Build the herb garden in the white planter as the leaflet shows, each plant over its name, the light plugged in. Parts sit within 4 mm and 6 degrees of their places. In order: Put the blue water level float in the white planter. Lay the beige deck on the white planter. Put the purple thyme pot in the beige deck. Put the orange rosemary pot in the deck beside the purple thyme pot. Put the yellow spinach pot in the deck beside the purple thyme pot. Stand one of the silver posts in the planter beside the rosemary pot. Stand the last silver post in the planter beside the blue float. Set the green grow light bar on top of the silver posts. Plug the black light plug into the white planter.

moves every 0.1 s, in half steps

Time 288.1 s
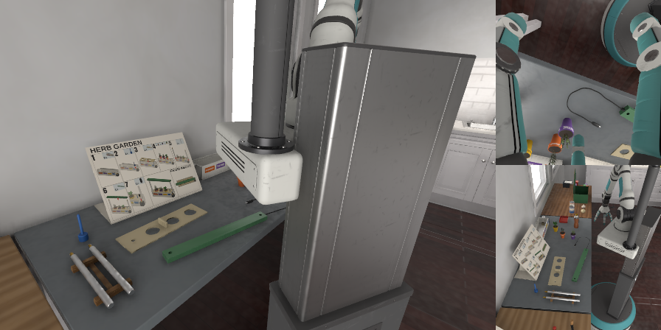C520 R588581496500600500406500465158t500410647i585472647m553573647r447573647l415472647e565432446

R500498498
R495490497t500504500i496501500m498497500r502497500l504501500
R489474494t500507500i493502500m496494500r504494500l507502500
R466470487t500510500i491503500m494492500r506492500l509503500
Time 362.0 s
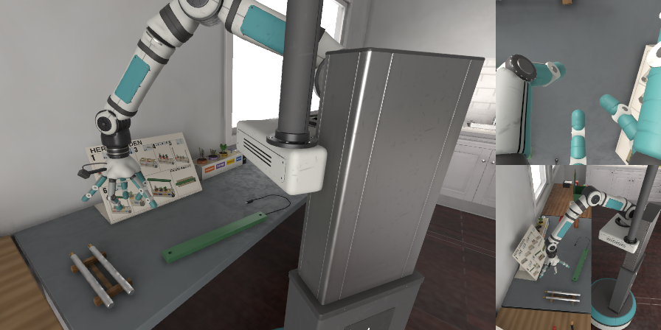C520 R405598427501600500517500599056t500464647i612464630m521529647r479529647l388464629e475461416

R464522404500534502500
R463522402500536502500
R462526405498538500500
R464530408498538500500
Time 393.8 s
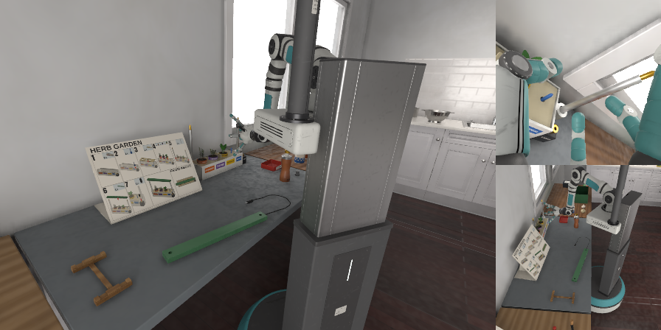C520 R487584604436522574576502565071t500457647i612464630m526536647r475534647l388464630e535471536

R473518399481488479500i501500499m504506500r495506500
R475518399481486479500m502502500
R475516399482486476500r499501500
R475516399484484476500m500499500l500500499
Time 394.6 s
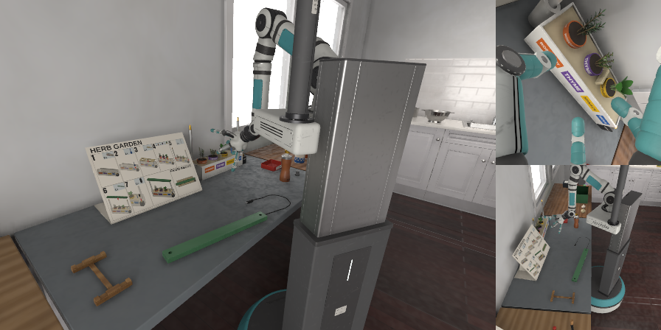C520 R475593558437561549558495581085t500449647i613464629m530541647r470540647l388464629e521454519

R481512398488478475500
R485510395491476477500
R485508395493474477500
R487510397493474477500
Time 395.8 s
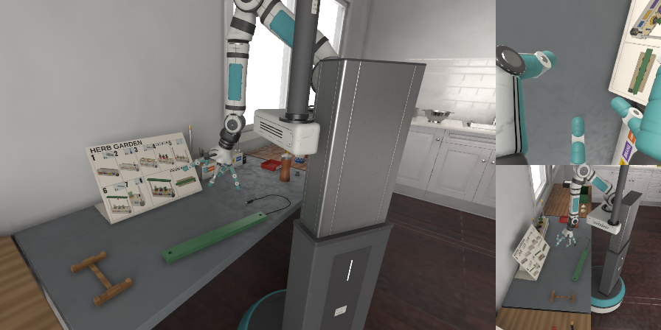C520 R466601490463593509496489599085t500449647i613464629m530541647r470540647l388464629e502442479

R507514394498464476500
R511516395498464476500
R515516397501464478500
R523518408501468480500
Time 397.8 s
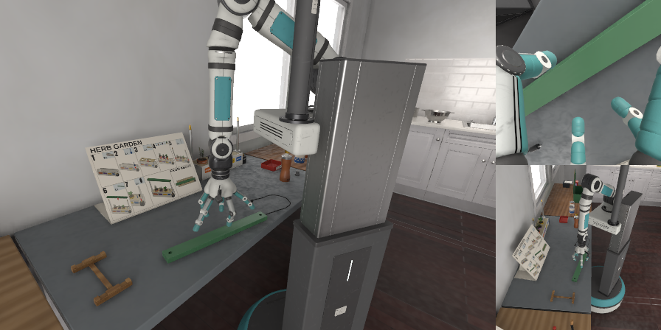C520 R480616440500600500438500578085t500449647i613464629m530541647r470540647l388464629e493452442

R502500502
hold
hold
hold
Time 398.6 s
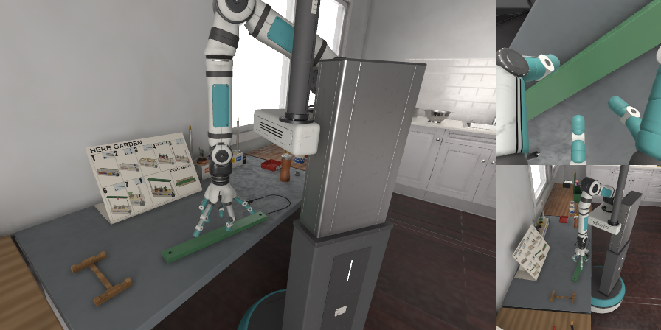C520 R480622440500600500438500578076t500455647i613464629m528537647r473537647l388464629e490457442

R504522501t500505500m497496500r503496500
R502522502t500505500m496496500r503496500
R500526502t500505500m496496500r503496500
R502530502t500505500m497496500r503496500
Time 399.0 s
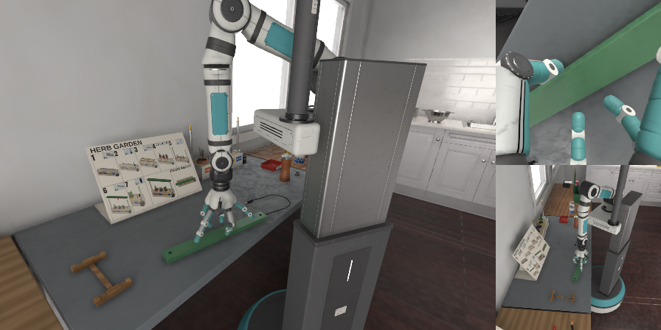C520 R481627440500600500438500578065t500460647i613464629m524533647r476533647l388464629e487462441

R502530500t500505500m497496500r503496500
R502526500t500505500m497496500r503496500
R502516502t500505500m497496500r503496500
Rt500505500m497496500r503496500
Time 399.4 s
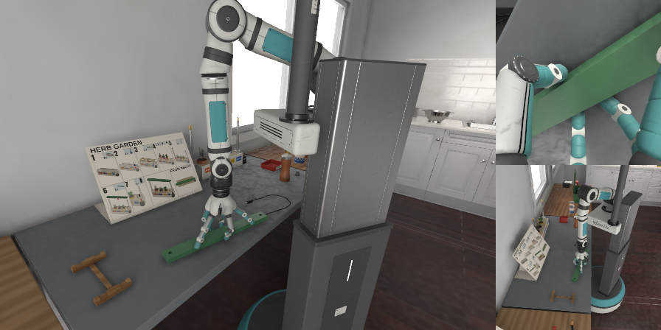C520 R480632440500600500438500578051t500467647i613464629m520528647r480527647l388464629e485468441

Rt500505500m497496500r503495500
Rt500499500m497496500r503495500
Rt500503499m498498499r502497499
R502500500t500514494i497501503m494491495r507490495l501500502
Rt500525487i494502505m490485491r512484490l503501503
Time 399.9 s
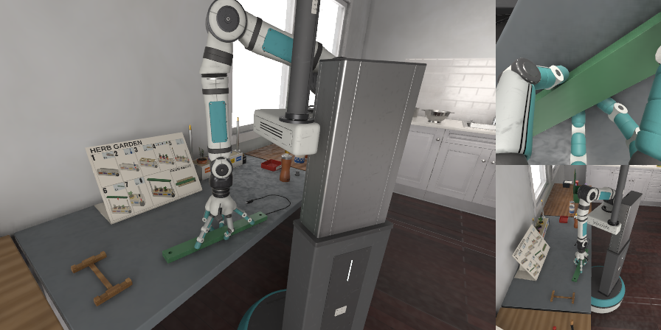C520 R481632440500600500438500578044t500470647i611464630m517525646r483525647l387463629e485468441

Rt500528485i494502505m488481489r513481488l506502505
Ri494502505l506502505
Ri494502505r511480489l506502505
Ri494502504l506502505
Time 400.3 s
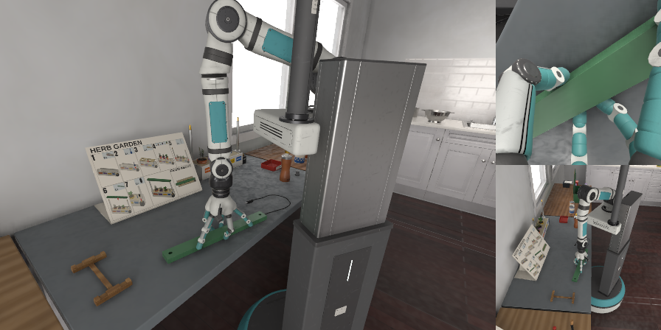C520 R481633440500600500438500578043t500471646i604467637m516524646r484525646l395466635e485468441

Ri494502504l506502504
Ri493502504m490481490r510479489l506502504
R502486500i493502504l507502504
R502472502i493502504l507502504
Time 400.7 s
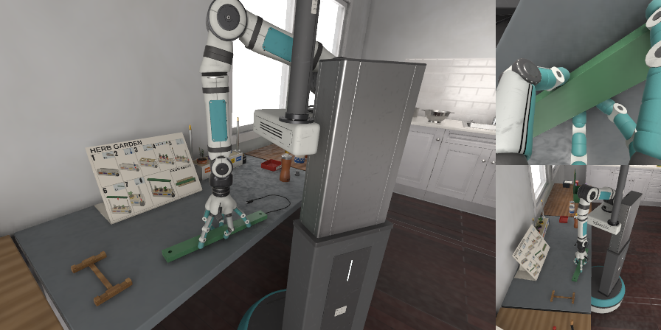C520 R481632440500600500438500578043t500471646i598468640m516525646r484524646l401468640e485467441

R501454508i494502503m491480490r510479489l507502504
R501438518
R499430536i495503503l505503503
R500430555r509479489l505503503
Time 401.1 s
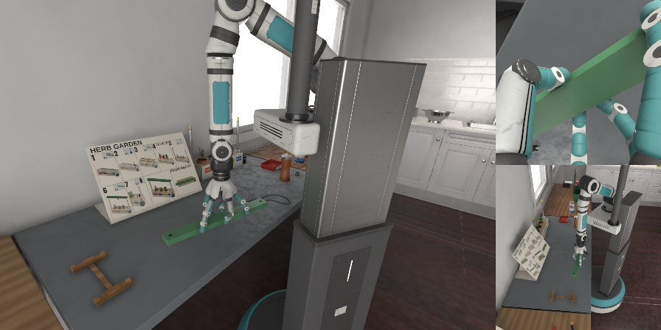C520 R480619444500600500438500578043t500471646i594468642m516525646r484525646l406468642e490455446

R500432571500498500500
R502436581
R503440587500498500500
R503442589
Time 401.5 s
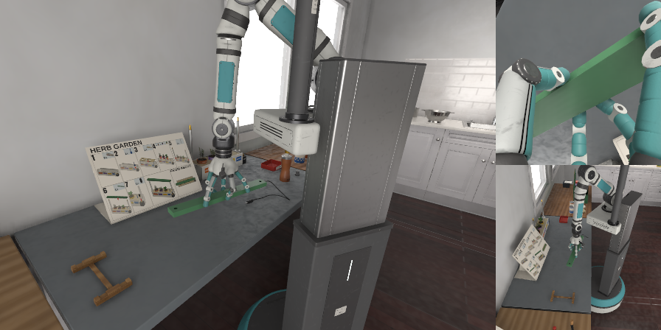C520 R481605461500600500437500577043t500471646i593468643m516525646r484525646l407469643e498442461

R503444590502498500500i496503502m492479490r509478489
R505446592502496500500
R503448592
R503448592500496500500r508477489
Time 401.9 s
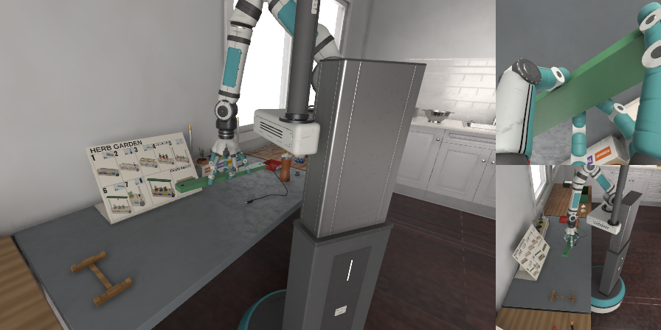C520 R481594481499600500435500576043t500471646i592469643m516525646r484525646l408469643e509433474

R503448592
R503450592502496500500
R503450592
R503450592502496498500
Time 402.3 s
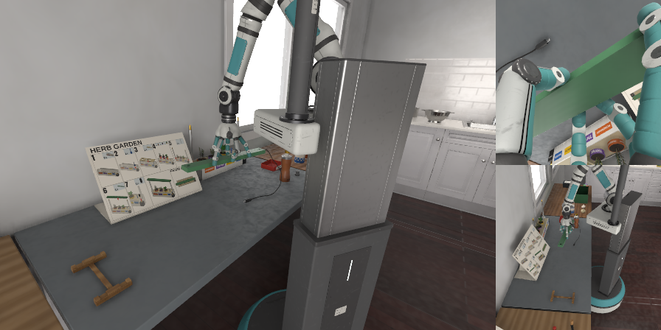C520 R482583502499600500433500574043t500471646i592469643m516525646r483525646l408468643e520428482

R502450595m493478490r508477488l503503502
R502452595502496500500
R500452593502496500500
R500452593502496500500
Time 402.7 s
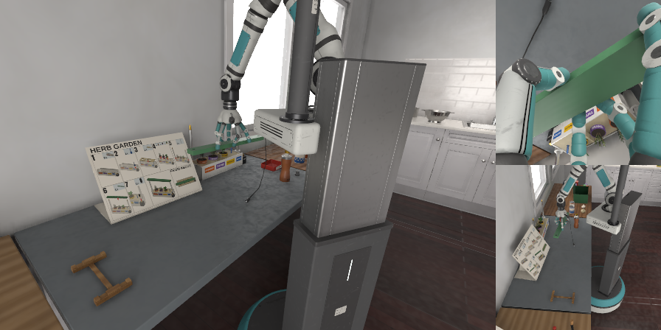C520 R482571526500600500430500572043t500471646i592469643m516525646r483524646l408468643e528426488

R498452593500496500500
R496454594500496500500
R494454594502496500500
R494454594502496500500m494478490r507477489
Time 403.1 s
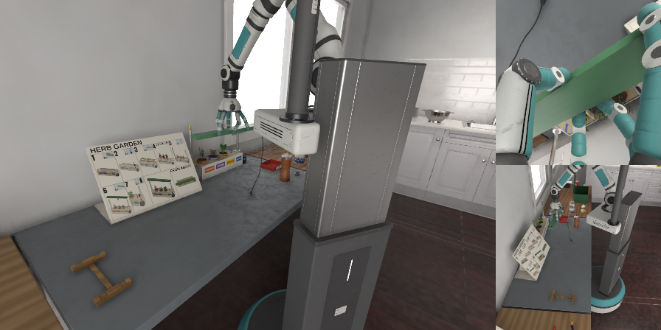C520 R481561547500600500428500569043t500471646i592469643m516525646r483524646l408468643e531427493

R492456594502496500500
R488458595502494500500
R481460594500494500500
R477462594500496500500
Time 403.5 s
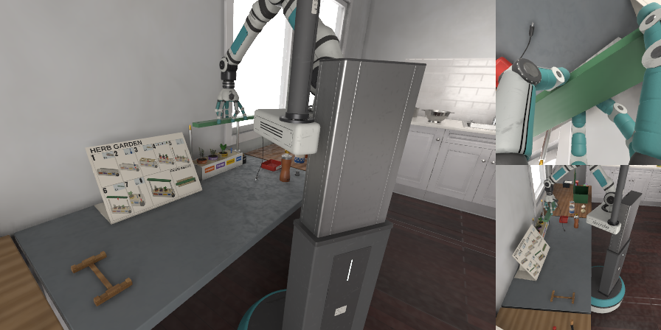C520 R478554565500600500425500567043t500471646i592468643m516524646r483524646l408468643e530431501

R473466593502496500500m495478490r506476488
R469470591502494502500
R461478591
R452486588502496500500
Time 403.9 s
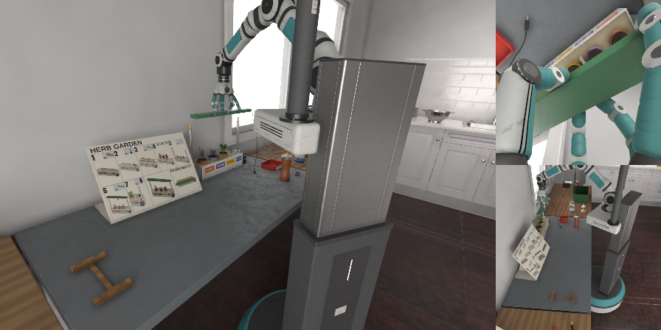C520 R471548586500600500423500564043t500471646i592468643m517524646r483524646l408468643e526442512

R446502575502496500500
R446518558502496502500
R459528536
R480530517
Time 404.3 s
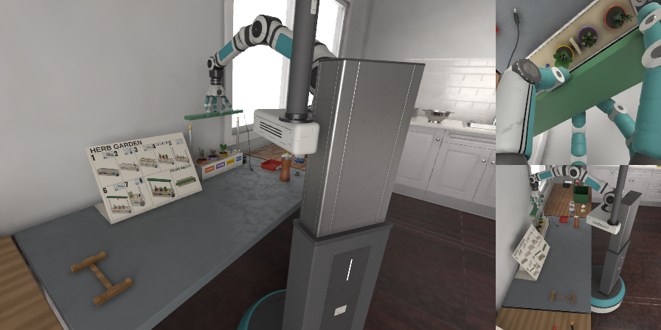C520 R459553600500600500422500562043t500471646i592468643m517524646r483524646l408468643e518460521

R495520505
hold
hold
hold
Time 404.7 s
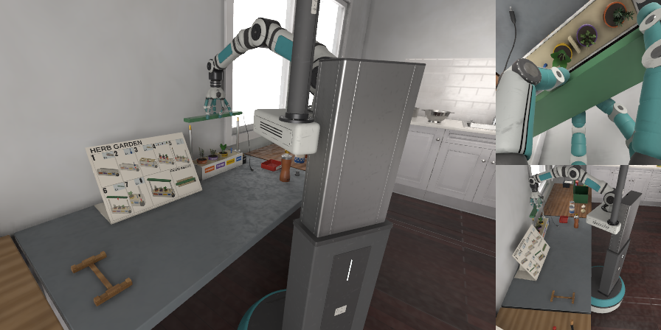C520 R458555601500600500422500562043t500471646i592468643m517524646r483524646l408468643e517462522

Rm496478491r505476489
hold
R505496495
hold
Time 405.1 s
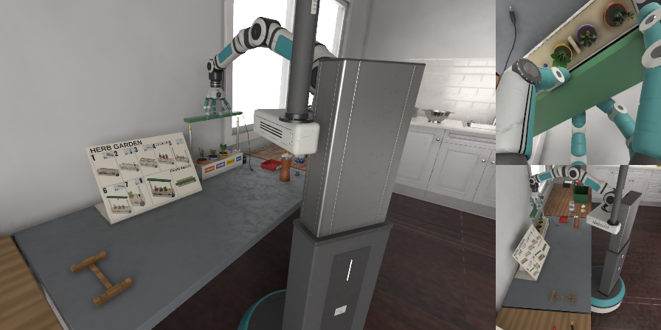C520 R459555600500600500422500562043t500471646i592468643m517524646r483524646l408468643e518462522

hold
hold
hold
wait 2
R504502499
